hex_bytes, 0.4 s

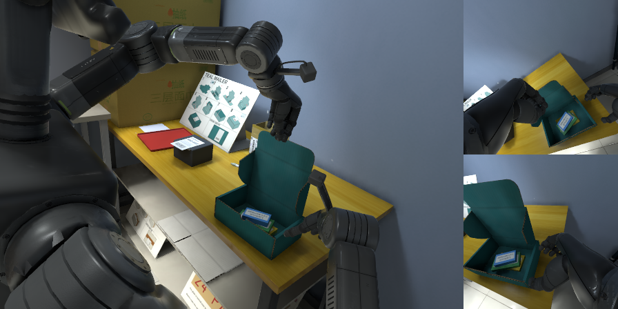R 205 438 546, -47 73 50, 76 5 65, 64, tips 15 8 124, 21 87 125, 4 86 125, -12 87 121, -27 90 109. L 141 246 634, 0 100 0, -72 0 -70, 0, tips 14 -46 122, 22 -51 125, 4 -49 125, -12 -51 122, -27 -53 109. Base. Camera 549, 4 43 90, 100 -10 0

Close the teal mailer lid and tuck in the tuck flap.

85884E8EE80080080054980080080080080080080080080080080080080080080084668A817800800800FFF7E486781180C7C68147EF7E2806800800800800800800800800800
